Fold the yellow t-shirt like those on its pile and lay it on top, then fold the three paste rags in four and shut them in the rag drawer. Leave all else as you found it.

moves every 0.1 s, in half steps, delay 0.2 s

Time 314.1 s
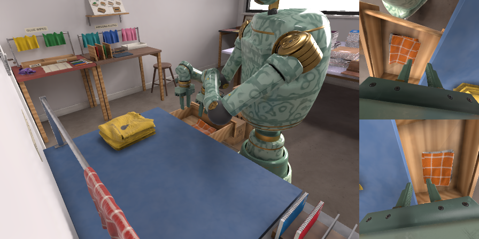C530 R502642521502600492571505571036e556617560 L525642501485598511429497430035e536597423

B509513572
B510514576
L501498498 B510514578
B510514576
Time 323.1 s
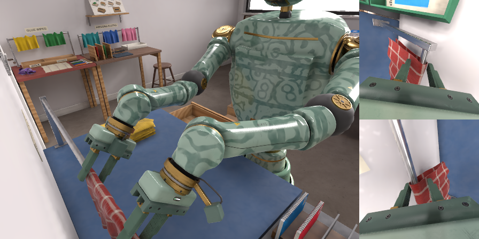C530 R443599348450570449555571544042e510570435 L476598309440570461445429456041e577561354

hold
hold
hold
hold
hold
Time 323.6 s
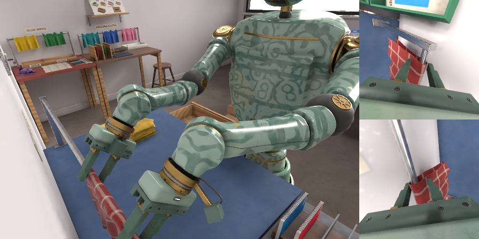C530 R443599348450570449555571544042e510570435 L476598309440570461445429456041e577561354

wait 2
R502498501502500501497 L502498501500500500497
R502498501502500501496
R501498498500500500497
L500498500500500500497
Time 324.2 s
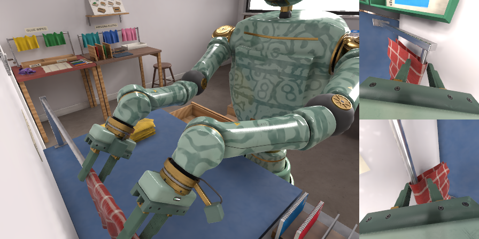C530 R443598348450570450555571544037e510570435 L476598309440570461445429456038e577561354

R502498501499500502497
L500498503500500500497
R502500501500500500497
L502500501500500500497
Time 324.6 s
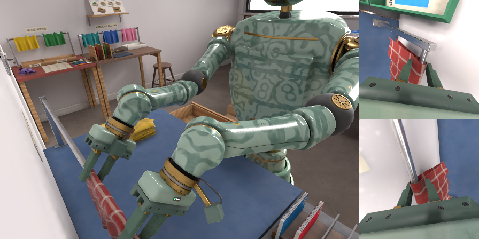C530 R443599348450570449555571544033e511571435 L476598309440570461445429456032e577561354

R502500501500500500497
L502498501500500500497
R502500501501500498497
L502500501500500500497
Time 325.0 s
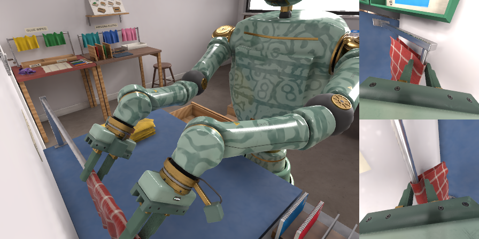C530 R443598347449570449555571544028e510570435 L476598309440570461445429456027e577561354

R503502503500500500497
L503502503500500500497
hold
L503502503
